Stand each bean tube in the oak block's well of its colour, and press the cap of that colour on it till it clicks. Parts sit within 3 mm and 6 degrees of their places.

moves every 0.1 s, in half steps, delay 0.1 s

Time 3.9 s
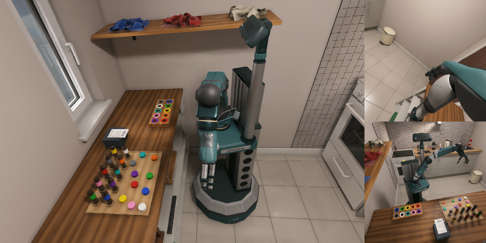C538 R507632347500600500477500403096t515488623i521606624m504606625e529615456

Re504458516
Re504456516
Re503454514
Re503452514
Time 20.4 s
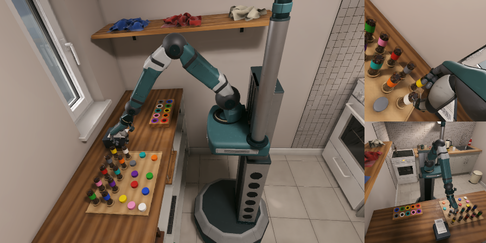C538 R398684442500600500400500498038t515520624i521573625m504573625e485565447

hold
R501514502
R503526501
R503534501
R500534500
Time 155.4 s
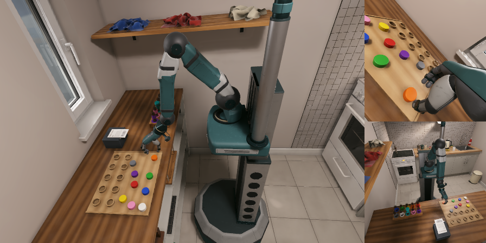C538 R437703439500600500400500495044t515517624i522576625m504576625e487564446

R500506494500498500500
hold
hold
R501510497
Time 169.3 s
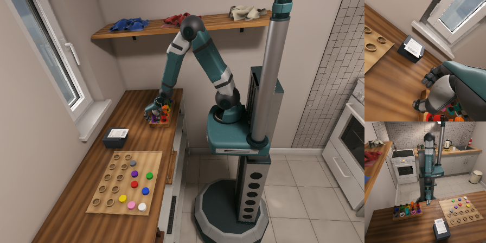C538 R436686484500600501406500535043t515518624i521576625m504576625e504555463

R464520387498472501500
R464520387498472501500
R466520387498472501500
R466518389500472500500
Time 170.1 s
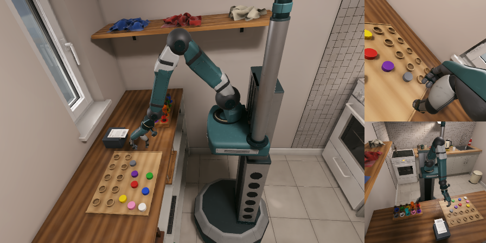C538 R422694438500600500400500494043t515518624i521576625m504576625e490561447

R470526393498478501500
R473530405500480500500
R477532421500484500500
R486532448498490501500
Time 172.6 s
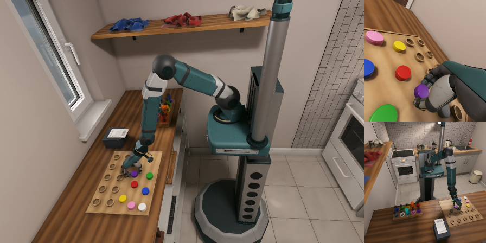C538 R414712412500600500403500474033t515523624i521571625m504570625e474579431

Rt500501500i500499500m500499500
Rt500506499i500498500m500499499
Rt501509498i500498499
Ri500497499m500498499
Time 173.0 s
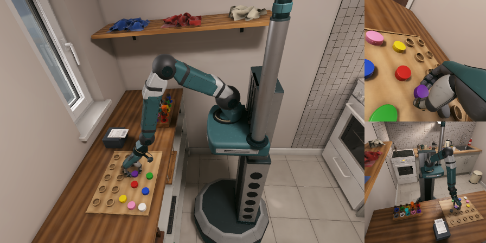C538 R414712412500600500403500474031t515522625i521569625m504568626e474579431

Rt500508499i500495499m500496499
Rm500495499
hold
Rm500496499
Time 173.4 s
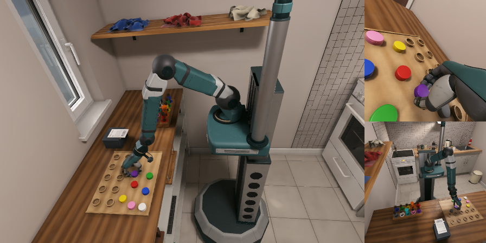C538 R414712412500600500403500474029t515524624i521569625m504568625e474579431

hold
R501492502
R501476502
R503460514500504500500
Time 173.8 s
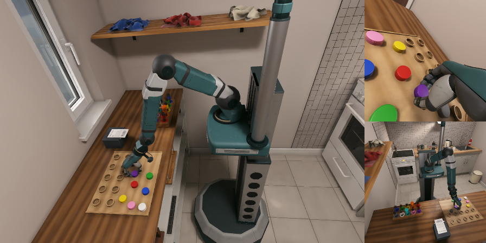C538 R414711412500600500403500475029t515524625i521568625m504567626e476577432

R506450536500508500500
R510450563500512500500
R514456583500518500500
R516464595500520500500
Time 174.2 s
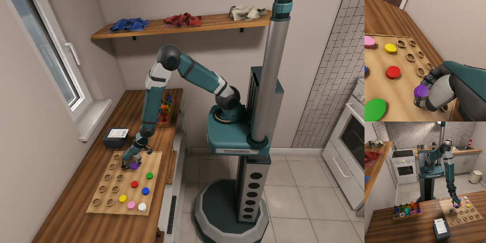C538 R415702419500600500402500480029t515524625i521568625m504567626e481570436

R517472601500522500500
R517476603500524500500
R516476605502524499500
R516476605502524499500
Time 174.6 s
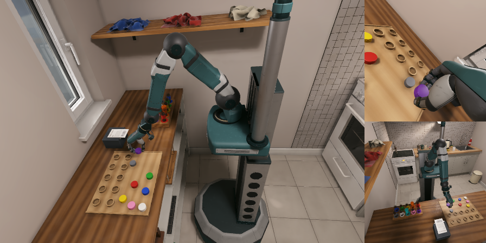C538 R419695440499600499400499497029t515524625i521568625m504567626e487564446

R516476605502524499500
R518478605502524499500
R518478605502524499500
R517476607500526500500
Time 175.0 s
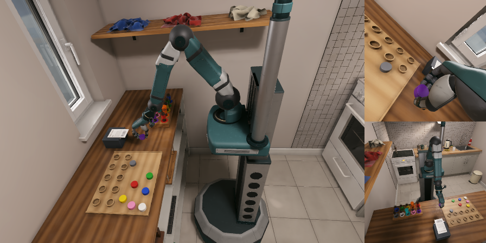C538 R422690462500600500401500515029t515524625i521568625m504567626e493560455

R517476607500526500500
R519476607502524499500
R519476607502524499500
R518478605502524499500
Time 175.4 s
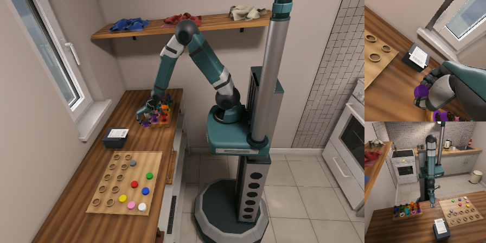C538 R426684487500600500407500536029t515524625i521568625m504567626e500557464

R518480605502522499500
R518486598502520499500
R517494586500518500500
R513506566500514500500
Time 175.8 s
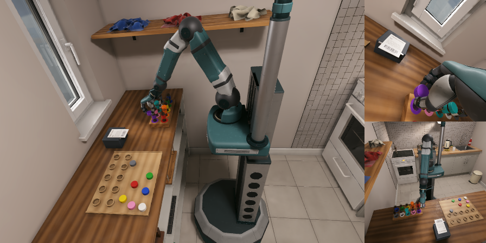C538 R429681505500600500413500549029t515524625i521568625m504567626e502557469

R509514544502508499500
R505514524502504499500
R502508510
hold
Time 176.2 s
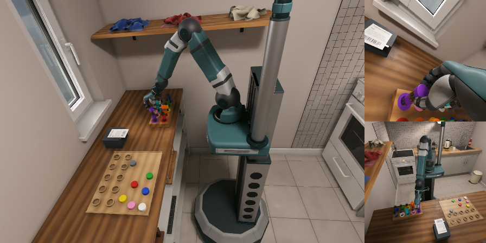C538 R431683515500600500417500555029t515524625i521568625m504567626e501559474

hold
hold
R500506500
R500514500
R500512500
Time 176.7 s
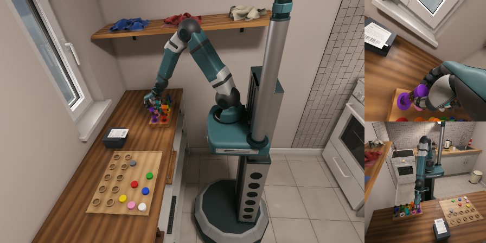C538 R431684516500600500417500555029t515524625i521568625m504567626e500560474

R500508500
R502508499
R500512500
R500514500
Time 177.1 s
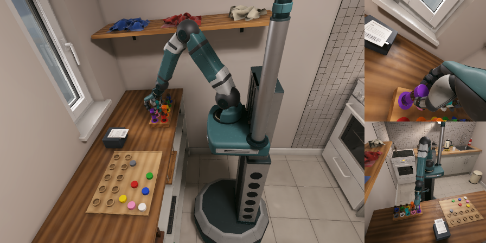C538 R432686516500600500417500555029t515524625i521568625m504567626e499561475

R500514500
R500510500
hold
hold
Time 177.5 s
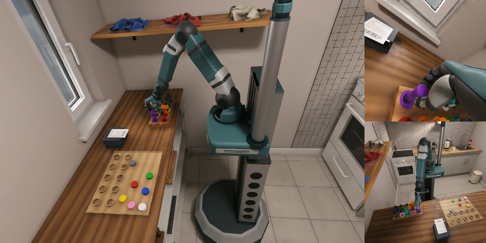C538 R431689516500600500417500555029t515524625i521568625m504567626e497562476

hold
Rt500504499i500498500m500499500
Rt500501500i500499500m500499500
Rt500498500i500502500m500502500
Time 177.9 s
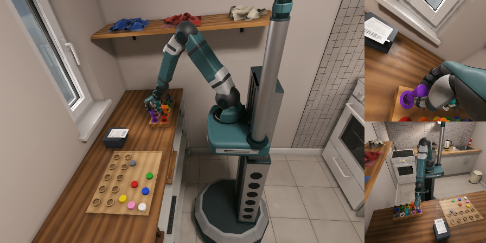C538 R431689516500600500417500555030t515523625i521569625m504568626e497562476

Rt500496500i500504500m500504500
Rt500495500i500505500m500505500
Rt500497500m500505500
Rt500499500
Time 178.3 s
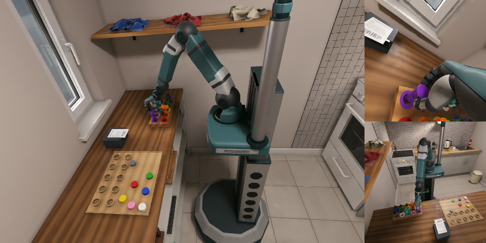C538 R431689516500600500417500555039t515519625i521573626m504572626e497562476

hold
R500494500
R500484500
R502480499
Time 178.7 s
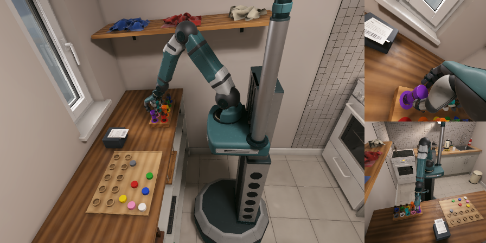C538 R431688516500600500417500555041t515519625i521574626m504575626e498562476

R502482499
R500486500
hold
hold
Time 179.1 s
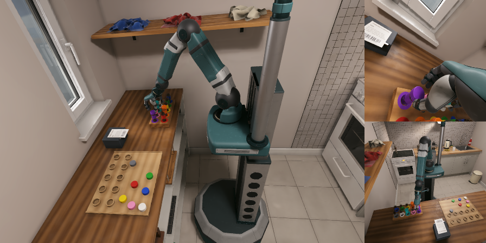C538 R432684516500600500417500555041t515519625i521574626m504575626e500560475

Rt500507500i500494500m500493500
Rt500513500i500488500m500487500
Rt500513500i500488500m500487500
Rt501510497i499493498m501496498
Rt500503500i500496500m500497500
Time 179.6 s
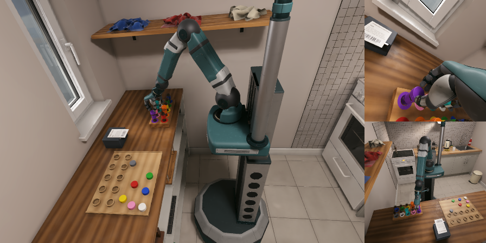C538 R432684516500600500417500555019t515529625i522564626m504563626e500560474

Rt501509497i499493498m500495498
Rt502522492i499484495m500490497
Rt500502499i500498499m500498499
Rt500507497i500495498m500498499
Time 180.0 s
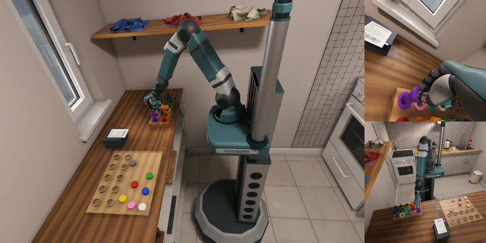C538 R432684516500600500417500555000t516542621i520554623m504557624e500560474

R500506500t499490504i501506502m500505502
R500512500
R500514500
R502518499i500504501m500502501
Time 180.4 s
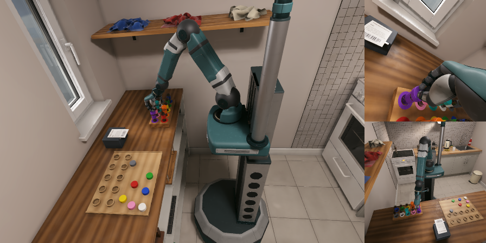C538 R431685516500600500417500555005t515538623i521557624m504559624e499560475

R502522499500500500500t500495501
R502526499t500494501i500504501m500502501
R502530499t500493501m500502501
R502532499t500492502
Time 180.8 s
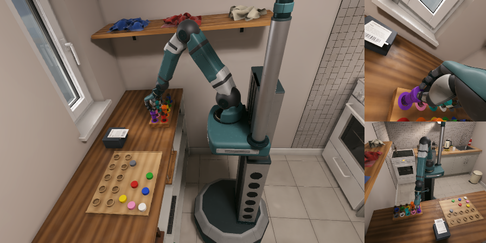C538 R431686516499600501417499555006t515537623i521558624m504559625e499561475

Ri500505502m500503502
Rt500499501i500501501m500501501
Rt501507499i500496499m500498500
R504532500t502514496i499492497m500496499
R504530500t502512496
R503514501t501503499i500500499m500503500
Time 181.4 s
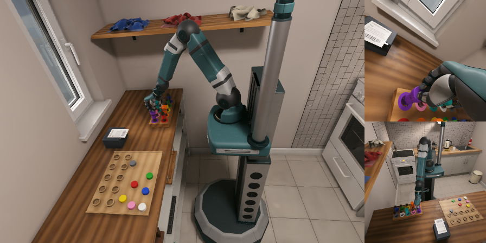C538 R431686516499600501417499555003t515539622i521557624m504557624e499561475

R498494501t500486503i501515503m500513502
R500478485500496500500t499476503i501522503m500519502
R502470462500492500500t499478502i500518501m500516501
R503480432500488500500i500510500
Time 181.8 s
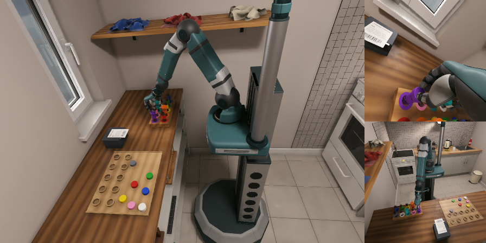C538 R431684514500600500416500554021t515530624i521566625m504567625e501559473

R500498409500482500500
R502510396500478500500
R501514390500476500500
R500518388500476500500
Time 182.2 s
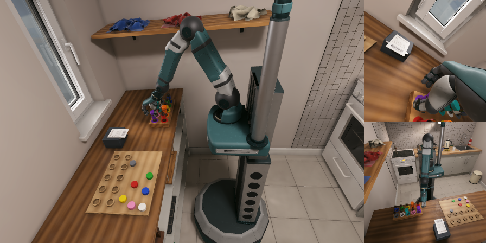C538 R432682496500600501410500543043t515518624i521576625m504576625e503556466

R499520389498476501500
R498520387498474501500
R500520386499472498500
R502522385499472498500
